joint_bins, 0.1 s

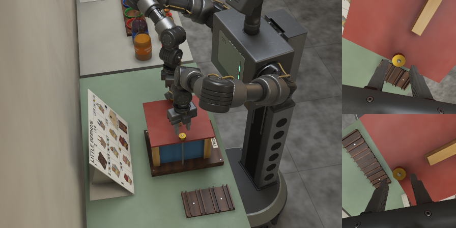R joints 118 11 -105 131 -64 15 -122, 366 -81 1036, 0 0 -100, 46 89 0, 42. L joints 122 19 -115 127 -61 16 108, 414 137 1035, 0 0 -100, -100 -4 0, 41. Torso joints 749. Base. Camera 868 1213 2382, -24 -64 -73, -92 38 -3

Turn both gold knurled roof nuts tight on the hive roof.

126 128 127 128 128 126 128 98 127 128 128 128 128 126 128 94 128 128 128 128
